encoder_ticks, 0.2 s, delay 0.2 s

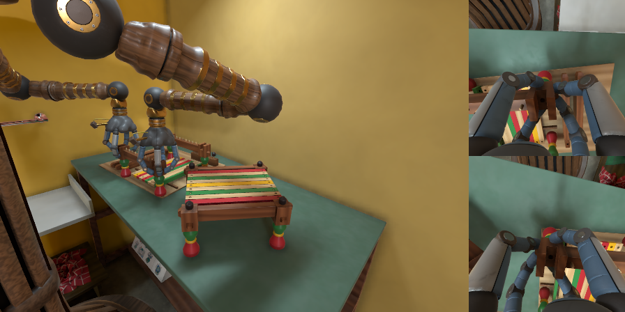R joints 36 70 -107 128 68 -91 56, 429 -45 118, -6 -2 -100, 78 63 -7, 32, tips 0 -28 174, 32 -12 175, -13 24 172, -22 -11 170. L joints 63 68 -105 127 67 -94 5, 483 230 121, -7 1 -100, -48 88 4, 34, tips 0 28 173, 33 11 175, -12 -26 172, -22 10 170. Torso joints 387. Base. Camera -201 -662 517, 85 39 -37, 43 -90 3
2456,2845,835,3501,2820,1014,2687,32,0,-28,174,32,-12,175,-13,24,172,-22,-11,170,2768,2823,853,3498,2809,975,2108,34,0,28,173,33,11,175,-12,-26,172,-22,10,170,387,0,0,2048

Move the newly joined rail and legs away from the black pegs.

2455,2843,836,3500,2819,1019,2686,18,0,-26,173,28,-10,174,-11,21,170,-20,-9,169,2771,2818,854,3500,2813,985,2101,20,0,26,172,29,9,173,-10,-23,171,-19,9,169,387,0,0,2048
